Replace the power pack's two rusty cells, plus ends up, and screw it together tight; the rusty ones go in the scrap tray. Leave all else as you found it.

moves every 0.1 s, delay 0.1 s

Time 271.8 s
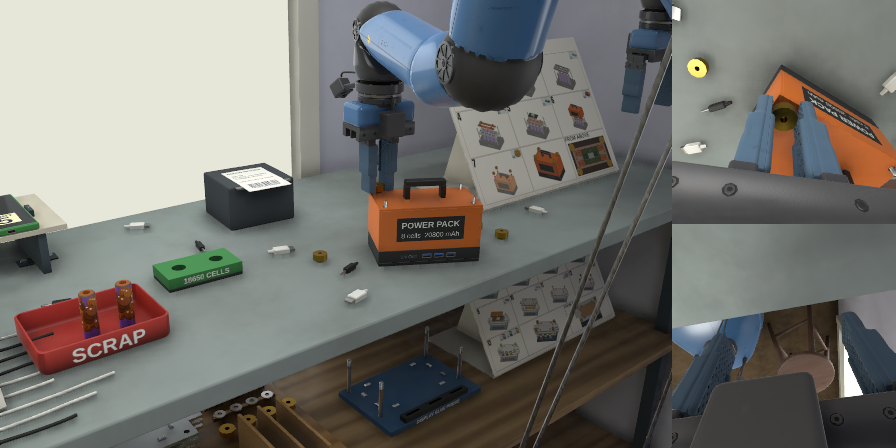C521 R635561546500600500579500561094e631527470 L516582496500600500587500549031e538524419

hold
hold
L499499499500496500500
L499499499500475500500
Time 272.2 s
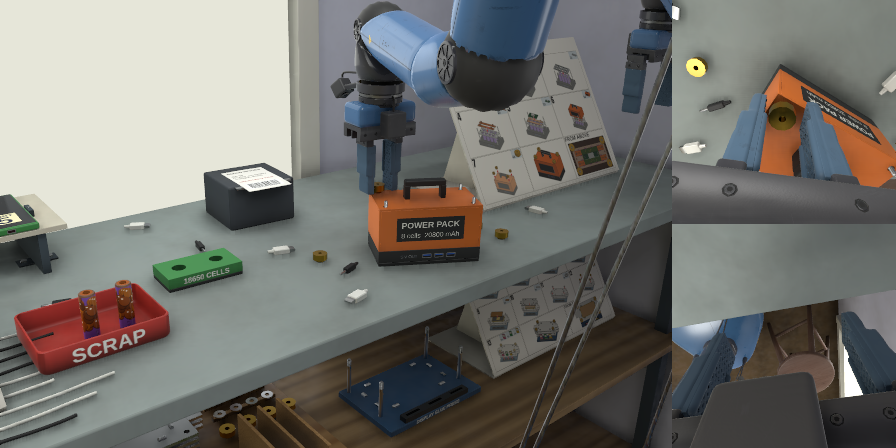C521 R635561546500600500579500561094e631527470 L516582496500600500586500551031e538524419

L500500500500453500500
L500500500500444500500
L500500500500442500500
L500500500500442500500
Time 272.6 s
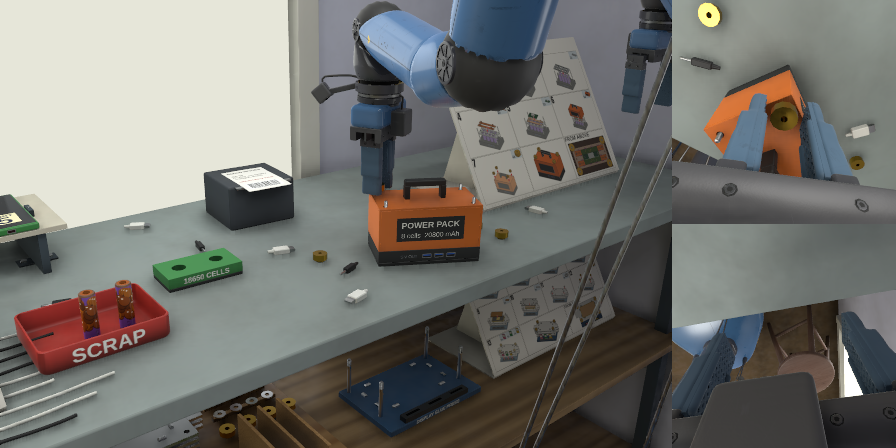C521 R635561546500600500579500561094e631527470 L515582496500600500524500597031e538524419

L500500500500442500500
L500500500500442500500
L500499500500442500500
L500499500500442500500
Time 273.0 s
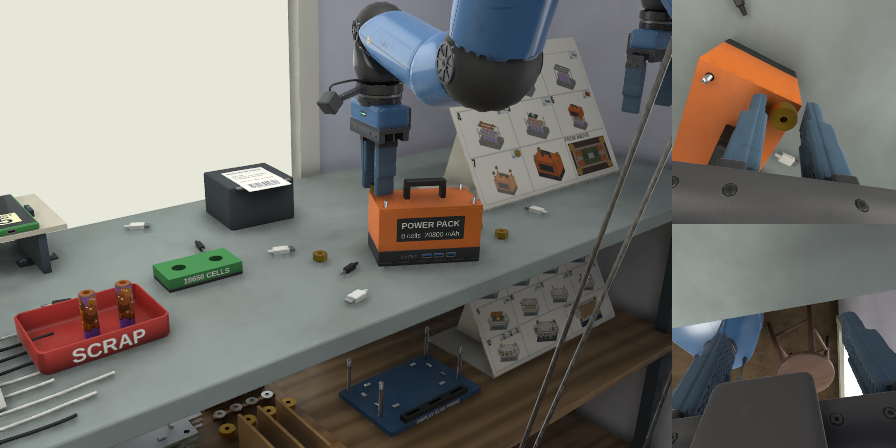C521 R635561546500600500579500561094e631527470 L515582496500600500439500579031e538524419

L500500500500442500500
L500500499500442500500
L501500499499442500500
L500500500499441500500
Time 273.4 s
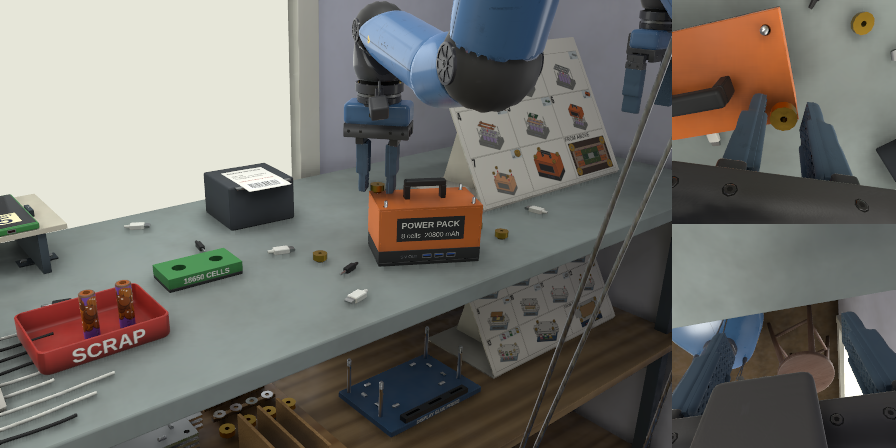C521 R635561546500600500579500561094e631527470 L516582495500600500400500502031e538524419

L500500500500442500500
L500499500500442501500
L500499500500442500500
L500500500500442500500
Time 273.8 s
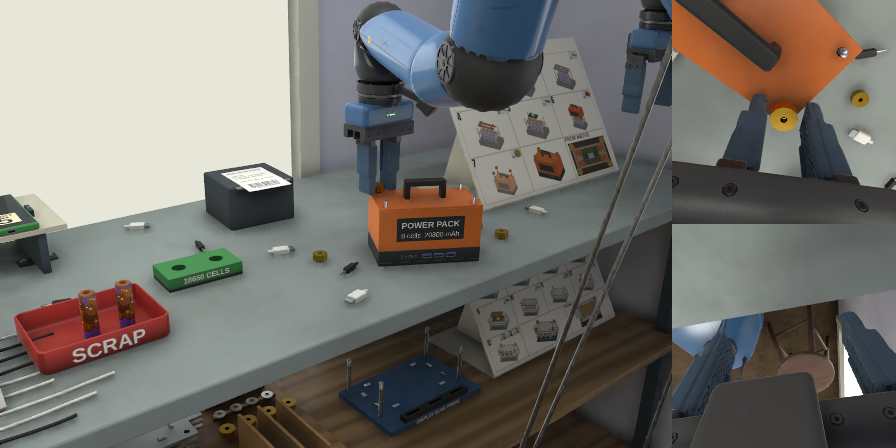C521 R635561546500600500579500561094e631527470 L516582496500600500436500423031e538524419

L500500500500442500500
L500500500500442500500
L500499500500441501500
L500499500500442501500
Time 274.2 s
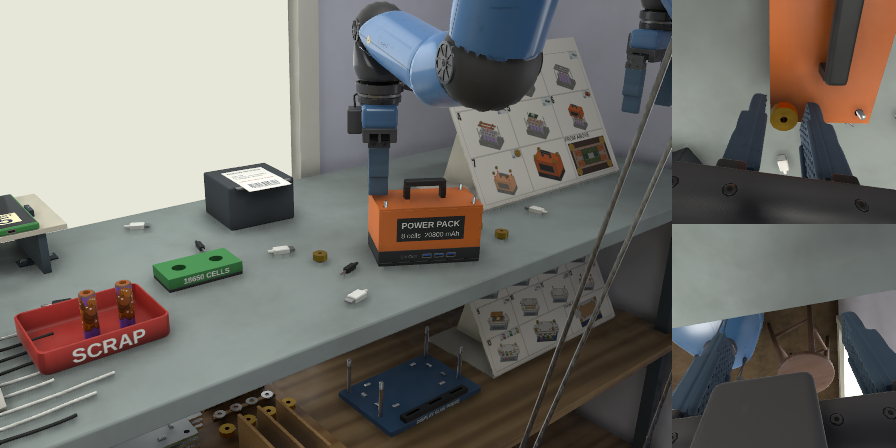C521 R635561546500600500579500561094e631527470 L515582495500600499521499402031e538524419

L500500500501442500500
L500500500501442500500
L500500500500442500500
L500500500500442500500
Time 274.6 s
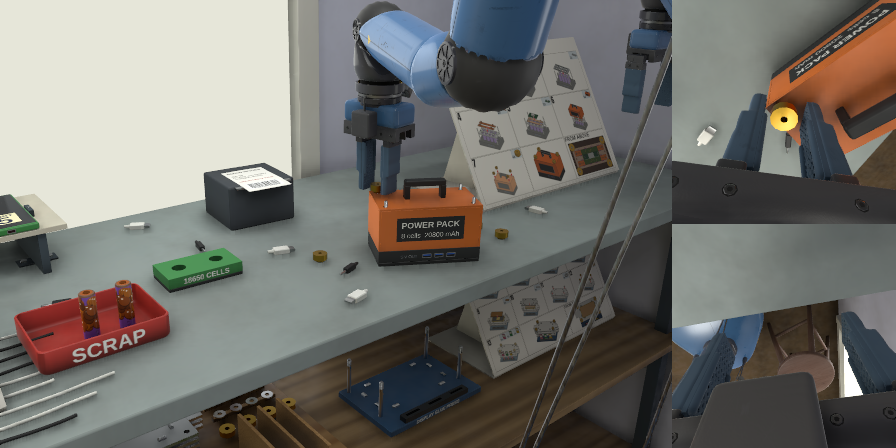C521 R635561546500600500579500561094e631527470 L515582496500600500589500455031e538524419

L500500500500446500500
L500499500500467500500
L500499499500489500500
L500500499500498500500
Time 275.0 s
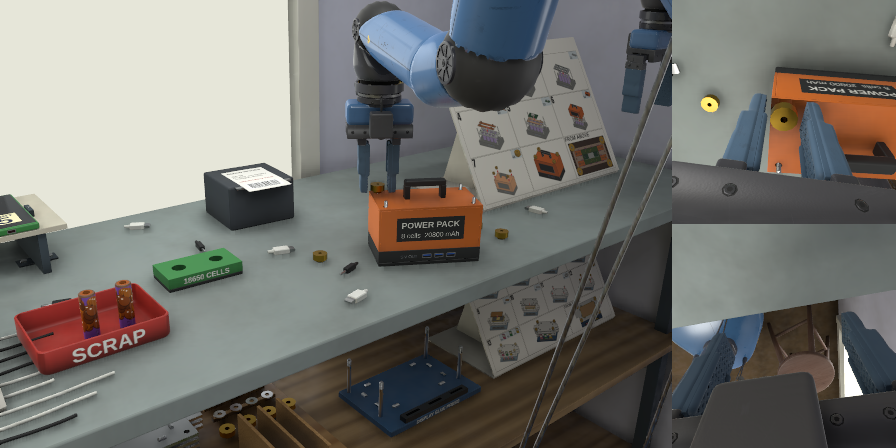C521 R635561546500600500579500561094e631527470 L515582496500600500600500505031e538524419

hold
L500500500500500500481
hold
hold
hold
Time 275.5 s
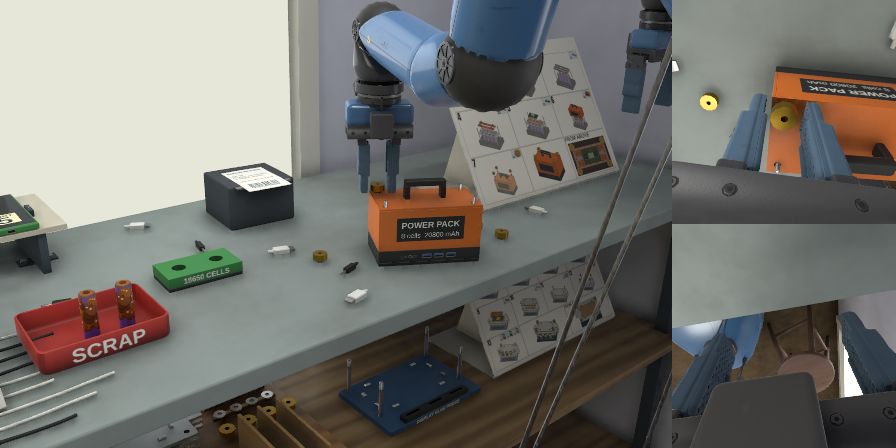C521 R635561546500600500579500561094e631527470 L515582495500600500600500506024e538524419

hold
hold
L500499500500504500500
L500500500500525500500
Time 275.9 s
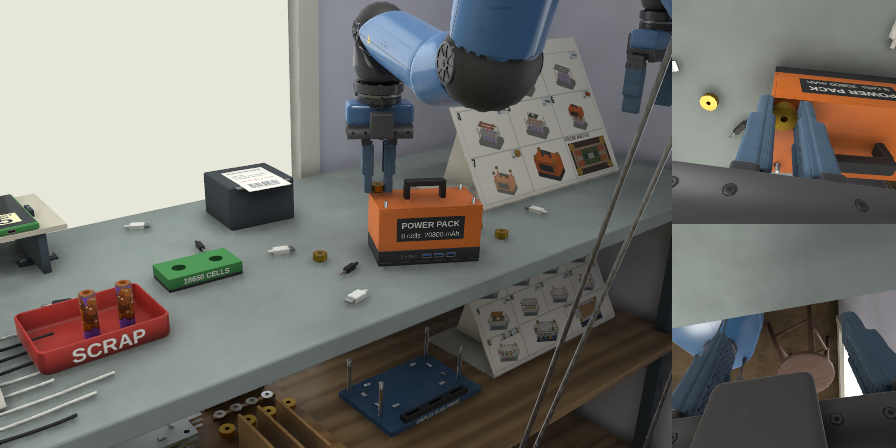C521 R635561546500600500579500561094e631527470 L515582495500600500600500503020e538524419

L501500500500547500500
L501500499500556500500
L501500499500558500500
L501500499500559500500
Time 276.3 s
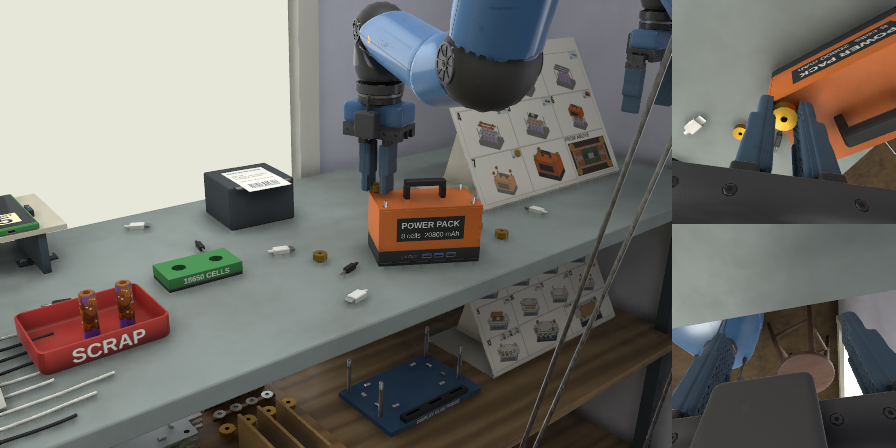C521 R635561546500600500579500561094e631527470 L515582496500600500572500431020e538524419

L501500499500559500500
L501500499500558500500
L501500499500558500500
L501500499500558500500
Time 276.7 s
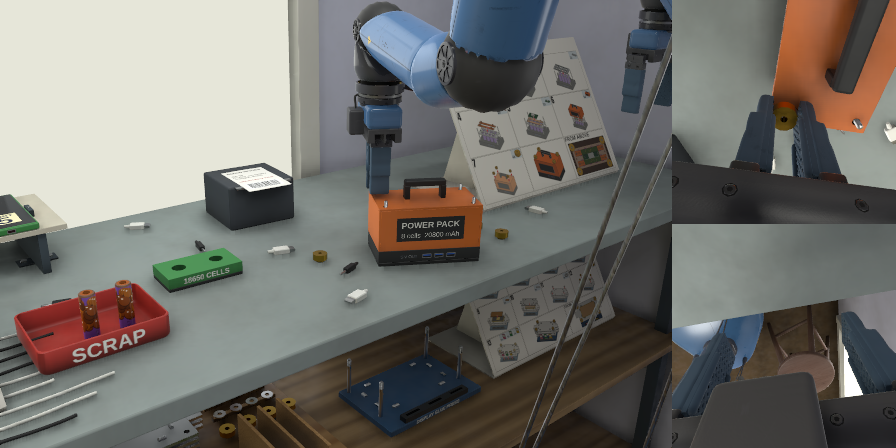C521 R635561546500600500579500561094e631527470 L515582496500600500490500400020e538524418

L501500499500558500500
L501500499499558500500
L501500499499558500500
L501500499500558500500
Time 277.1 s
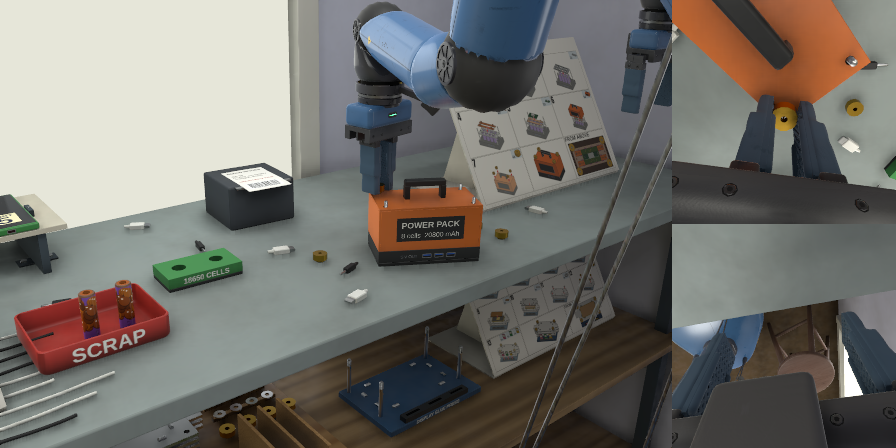C521 R635561546500600500579500561094e631527470 L515582496500600500416500445020e538524419

L501500499500558500500
L501500499499558500500
L501500499499558500500
L501500499499559500500
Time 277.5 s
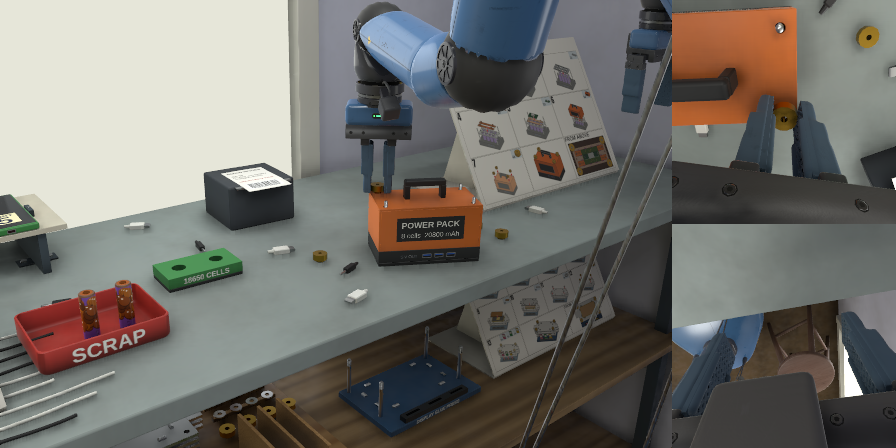C521 R635561546500600500579500561094e631527470 L515582496500600500405500531020e538524419

L501500499500558500500
L500500499500558500500
L500500499499558500500
L500500499500558500500
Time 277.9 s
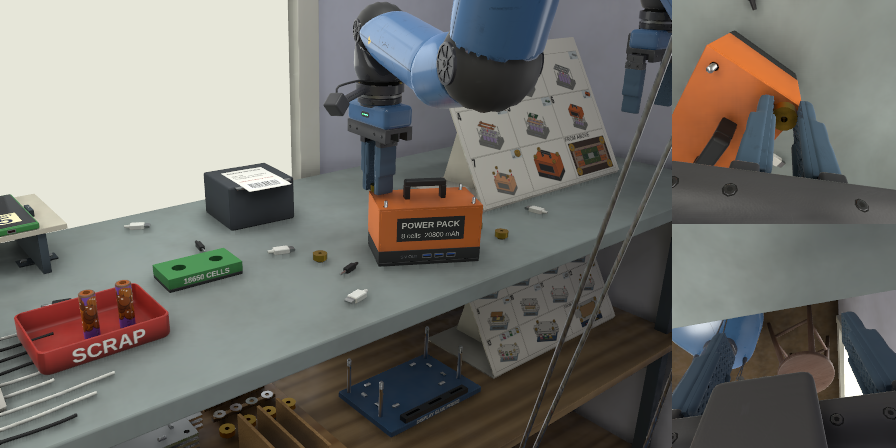C521 R635561546500600500579500561094e631527470 L515582496500600500465500594020e538524419

L501500499500559500500
L501500499500559500500
L500500499500558500500
L500500499499558500500
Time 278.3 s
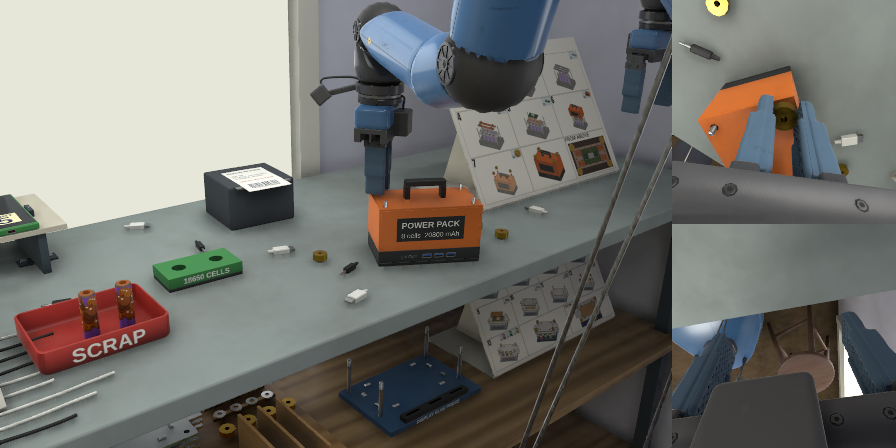C521 R635561546500600500579500561094e631527470 L515582496500600500552500586020e538524418

L500500499499554500500
L500499499500533500500
L501499499500511500500
hold
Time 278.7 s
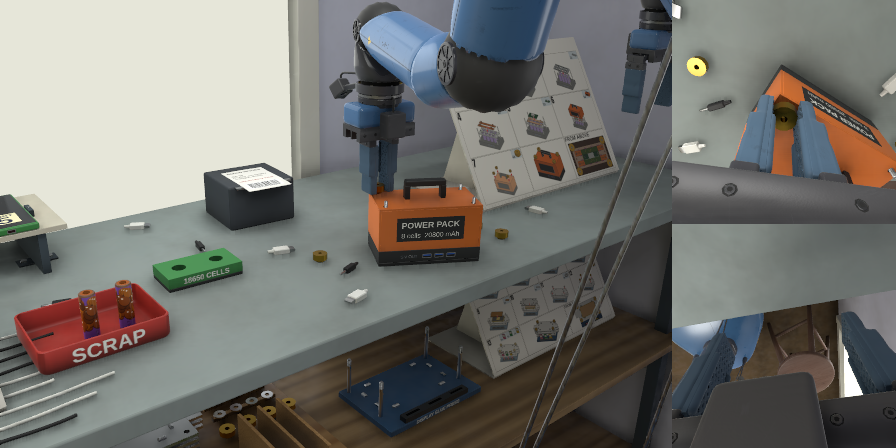C521 R635561547500600500579500561094e631527470 L515582495500600500587500549020e538524418

hold
L501499500500500500510
hold
hold
hold
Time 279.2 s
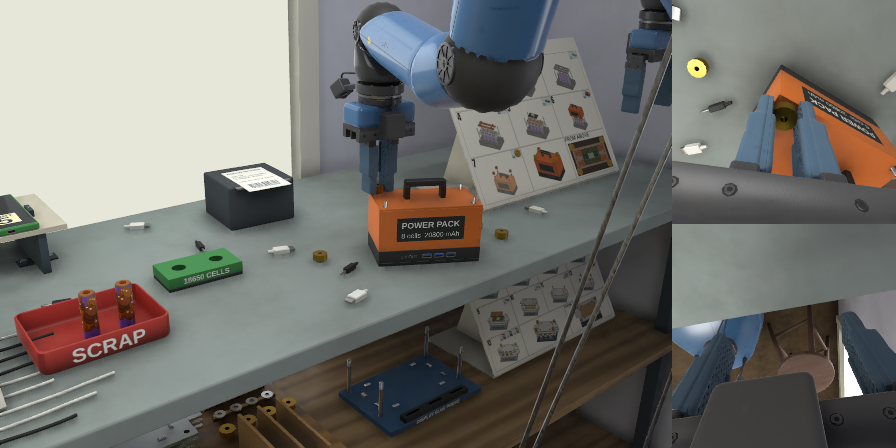C521 R635561546500600500579500561094e631527470 L516582495500600500588500548029e538524418

L500500500500496500500
L499500500500476500500
L499500500500454500500
L500499500500445500500
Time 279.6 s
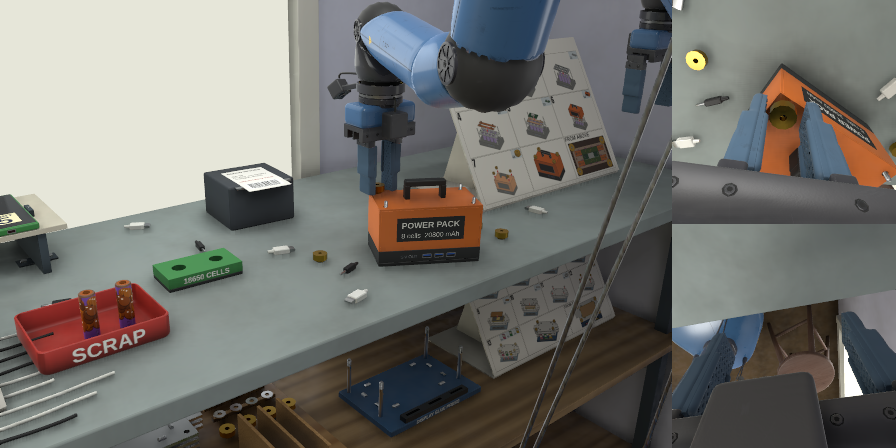C521 R635561546500600500579500561094e631527470 L516582495500600500572500569030e538524418

L500499500500444500500
L500499500500444500500
L500499500500444500500
L500499500500444500500
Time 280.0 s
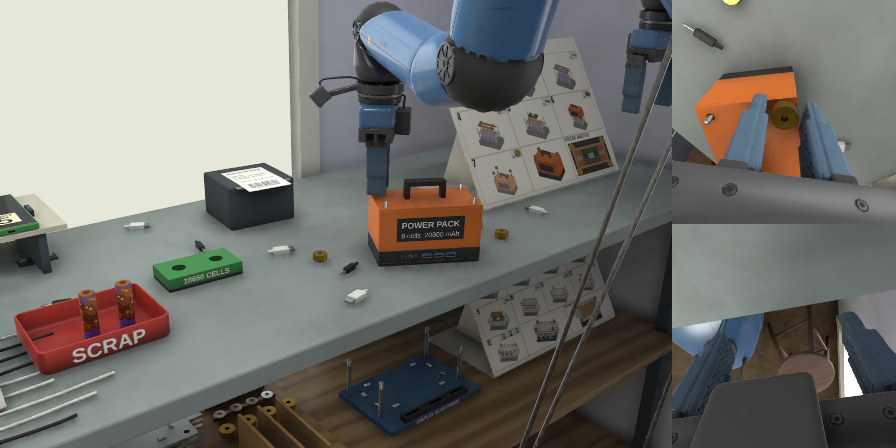C521 R635561546500600500579500561094e631527470 L516582495500600500494500600030e538524419

L500499500500444500500
L500500500500444500500
L500500500500443500500
L500499499500443500500
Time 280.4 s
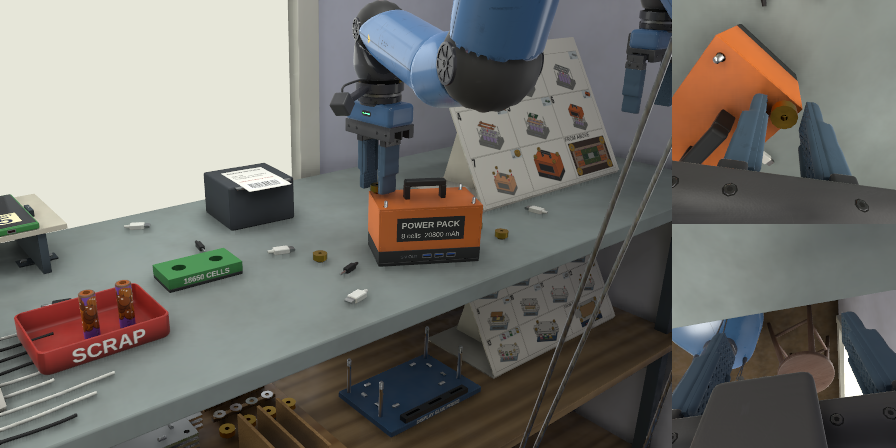C521 R635561546500600500579500561094e631527470 L515582495500600500420500560030e538524419

L500499499500444500500
L500500500500444500500
L500500500500444500500
L501499500500444500500
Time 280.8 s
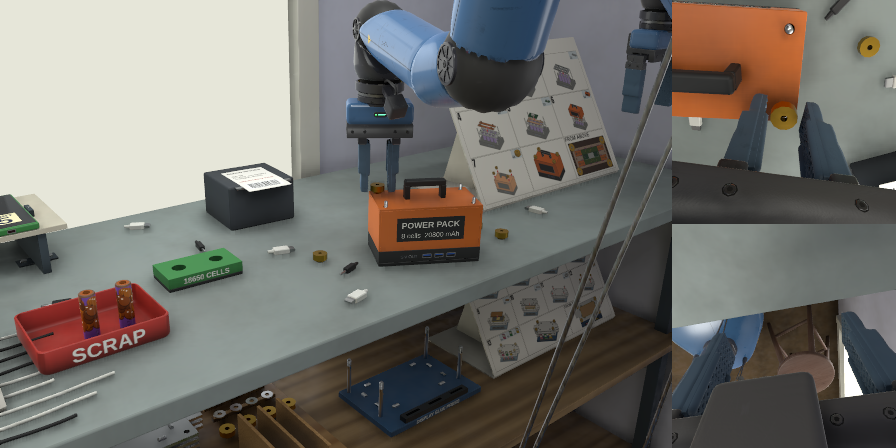C521 R635561546500600500579500561094e631527470 L515582495500600500403500478030e538524418

L501499500500448500500
L500499500500468500500
L500500500500489500500
L500500500
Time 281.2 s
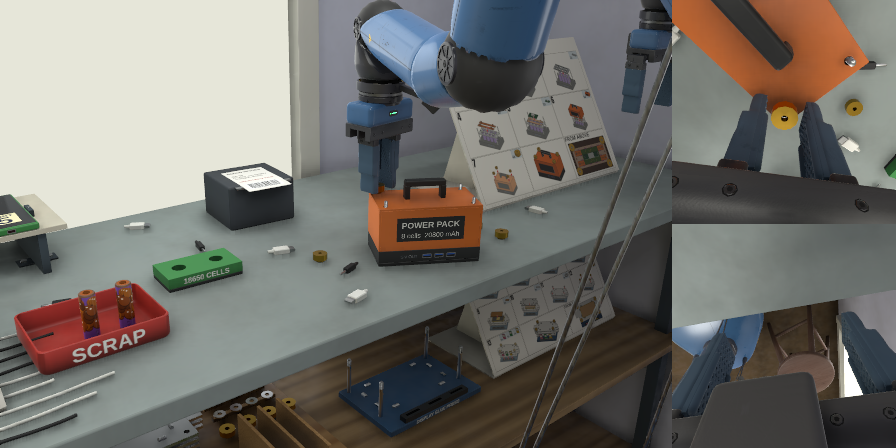C521 R635561546500600500579500561094e631527470 L516582495500600500433500426030e538524418

hold
L500499500500500500483
hold
hold
hold
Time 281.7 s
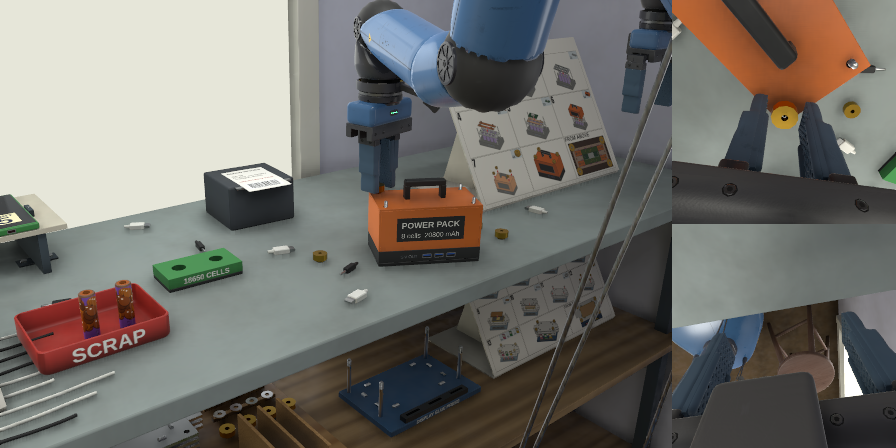C521 R635561546500600500579500561094e631527470 L516582495500600500434500425021e538524419

L500500500
hold
L500500500500504500500
L500501500500525500500
L499501500500546500500
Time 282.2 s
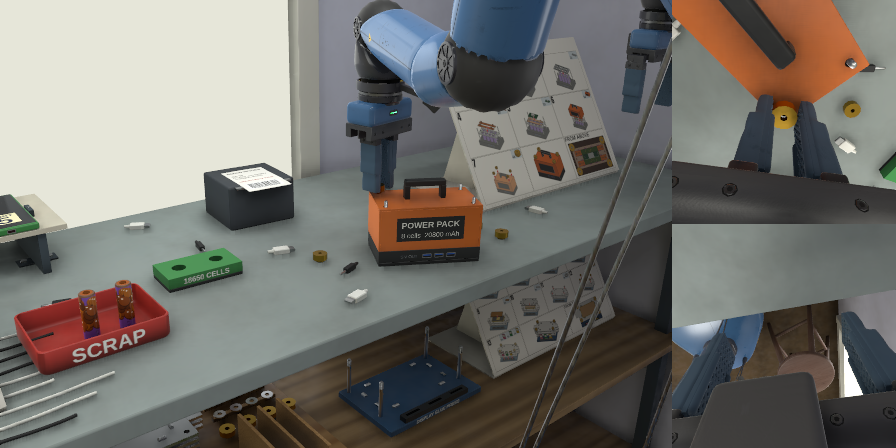C521 R635561546500600500579500561094e631527470 L516582495500600500428500431021e538524419

L499502500500554500500
L499502500500556500500
L500503500500557500500
L500503500500557500500
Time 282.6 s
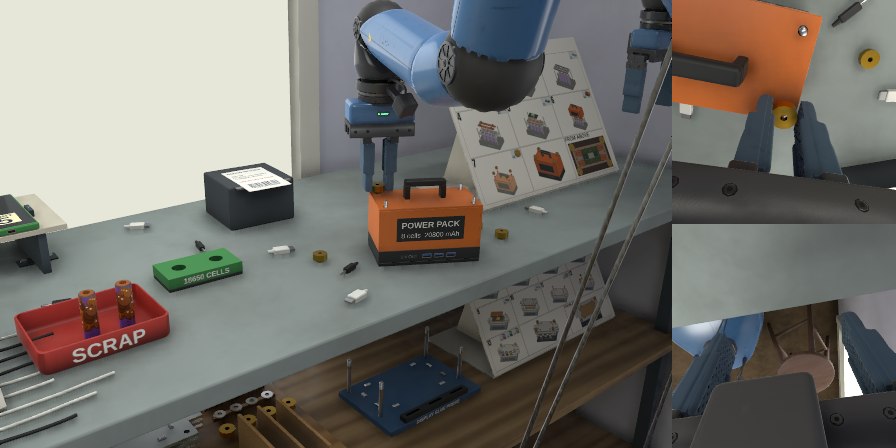C521 R635561546500600500579500561094e631527470 L515582495500600500400500506021e538524419

L500503500499557500500
L500503500499556500500
L500503500500556500500
L500503500500557499500
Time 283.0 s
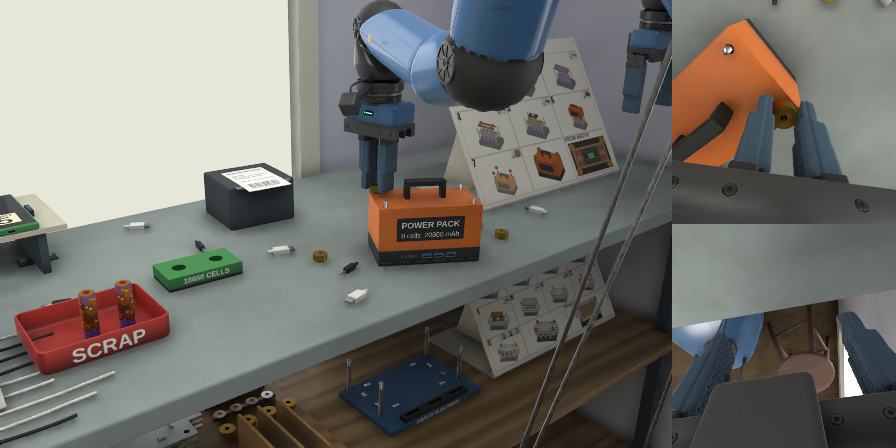C521 R635561546500600500579500561094e631527470 L515582495500600500440500580021e538524419

L500503499500557500500
L500502499500557500500
L500502499499557500500
L500502499499557500500
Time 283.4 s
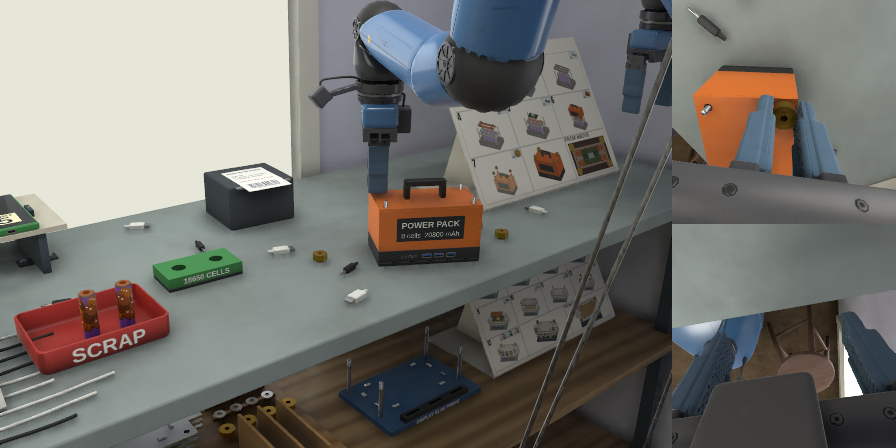C521 R635561546500600500579500561094e631527470 L515582496500600500522500598020e538524419

L500502499500558500490
L500501499500554500490
L500501499500533500500
L500501499500511500500
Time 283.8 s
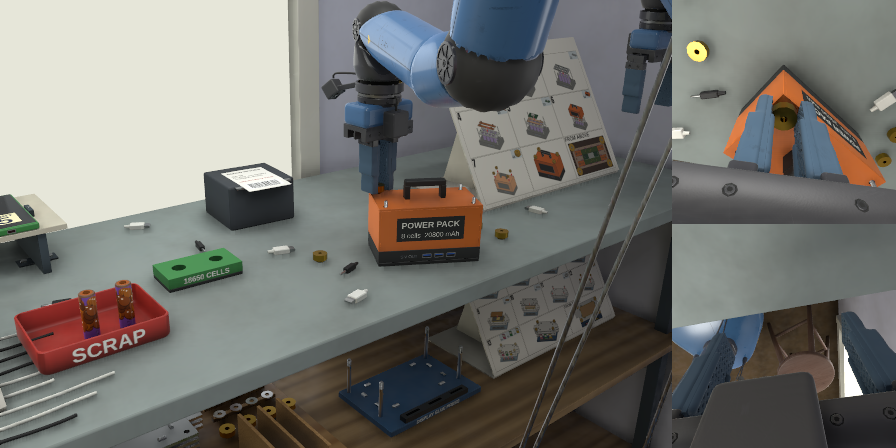C521 R635561546500600500579500561094e631527470 L515582496500600500585500553020e538524419

hold
hold
hold
hold
L500501499499501500515
